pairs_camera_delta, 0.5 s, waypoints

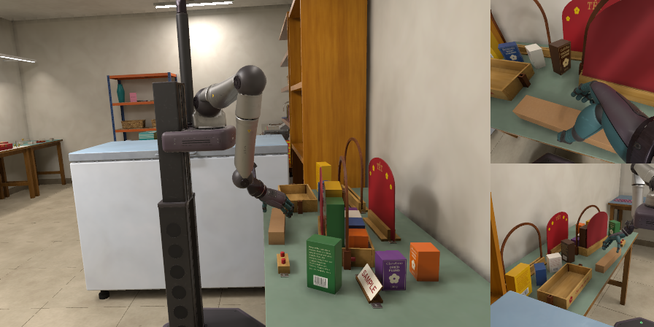R 127 184 1420, 11 70 70, 99 -2 -13, 82, tips 15 -1 125, 21 95 125, 4 95 125, -12 96 122, -28 96 107. Base. Camera 523, -5 -98 -17

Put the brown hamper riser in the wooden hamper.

position x=+3 y=+39 z=+17 grip=-9 thumb thumb_x=+0 thumb_y=+4 thumb_z=+0 index index_x=+0 index_y=-5 index_z=+0 middle middle_x=+0 middle_y=-5 middle_z=+0 ring ring_x=+0 ring_y=-6 ring_z=+0 little little_x=+0 little_y=-4 little_z=+2
